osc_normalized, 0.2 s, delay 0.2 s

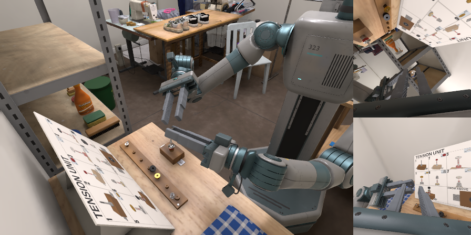R 663 -312 217, 87 46 -19, 33 -82 -47, 37. L 701 -281 204, 11 -99 5, 89 12 44, 23. Base. Camera 1024 -2 600, -60 -49 -63, -60 80 -4

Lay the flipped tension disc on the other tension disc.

[0.002, -0.001, 0.002, 0.003, -0.001, 0.005, 0.42, 0.000, 0.000, 0.000, 0.000, 0.000, 0.000, 0.77, 0.000, 0.000, 0.000]
